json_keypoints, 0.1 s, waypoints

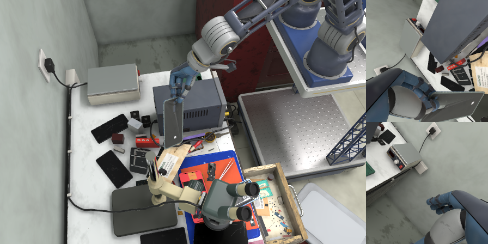R 594 -199 1022, 0 0 -100, 100 0 0, 81, tips 13 -10 103, 18 89 104, 3 90 105, -11 90 102. L 799 319 1059, 38 61 -70, -47 77 42, 0, tips 13 -35 104, 20 -45 104, 4 -44 104, -9 -36 47. Camera 885 840 1759, -10 -53 -84, -98 18 0
{"right": {"points": [593.9, -198.6, 1141.7, 543.4, -198.6, 1021.7, 644.0, -198.7, 1021.6], "thumb": [12.5, -10.3, 103.3], "index": [17.8, 89.0, 104.3], "middle": [3.3, 89.6, 105.3], "ring": [-10.6, 89.9, 102.2]}, "left": {"points": [753.6, 245.9, 1142.9, 794.1, 327.0, 1063.7, 803.5, 311.6, 1055.2], "thumb": [12.5, -35.1, 103.8], "index": [19.7, -45.1, 104.3], "middle": [4.4, -43.8, 104.4], "ring": [-8.7, -36.3, 46.5]}}

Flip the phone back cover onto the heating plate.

{"right": {"points": [591.4, -204.1, 1142.2, 540.9, -204.2, 1022.3, 641.5, -204.2, 1022.1]}, "left": {"points": [756.5, 230.8, 1155.0, 799.2, 310.0, 1075.0, 810.1, 294.6, 1068.2], "thumb": [13.5, -46.8, 98.9], "index": [18.8, -40.3, 102.9], "middle": [4.6, -39.5, 101.9], "ring": [-8.6, -35.2, 47.9]}}
